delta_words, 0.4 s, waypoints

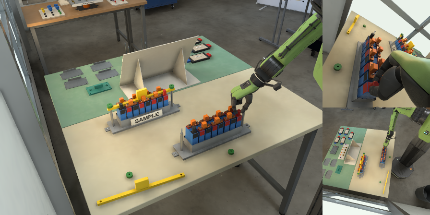R 292 747 952, -2 100 3, -100 -1 -6, 4, tips 16 33 124, 17 58 125, 7 45 62, -10 43 56. Base. Camera 879, -3 60 80, 100 4 0

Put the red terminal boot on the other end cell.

R right 0 tipaway 0 open 2t500498500i500502500m500500500r500500500 B500500500
